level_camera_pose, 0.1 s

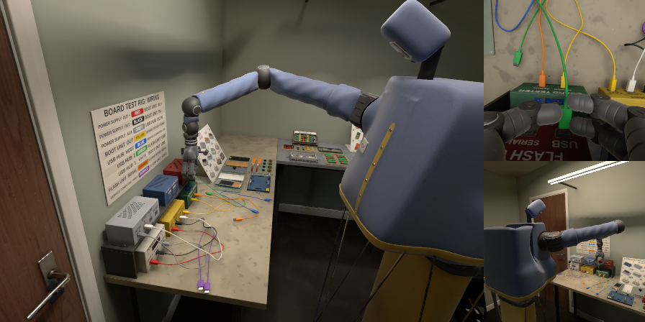R -224 580 1148, 0 100 0, -15 0 -99, 6, tips 0 -14 159, 15 12 161, -15 17 160. Base. Camera 739, 2 38 92, 100 -5 0
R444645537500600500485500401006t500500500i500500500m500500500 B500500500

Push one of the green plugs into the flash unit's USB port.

R443645537500600500485500401000t500515489i500485490m500487494
